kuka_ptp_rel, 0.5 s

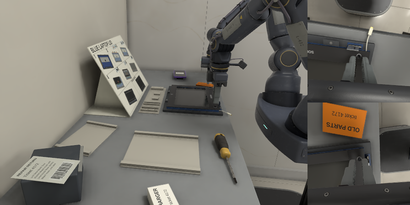R joints 4 14 2 121 -28 47 -71, 367 -251 57, 1 1 -100, -100 4 -1, 13. L joints -13 39 29 109 -41 57 71, 367 2 56, 0 0 -100, -5 100 0, 13. Torso joints 434. Base. Camera 496 910 396, 13 -92 -37, -99 -14 1

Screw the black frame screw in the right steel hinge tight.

R: PTP_REL {A1 7.79, A2 0.32, A3 8.62, A4 0.22, A5 -2.78, A6 0.61, A7 -56.77}
L: PTP_REL {A1 -10.51, A2 -2.13, A3 -13.68, A4 -0.14, A5 8.65, A6 -4.06, A7 52.76}
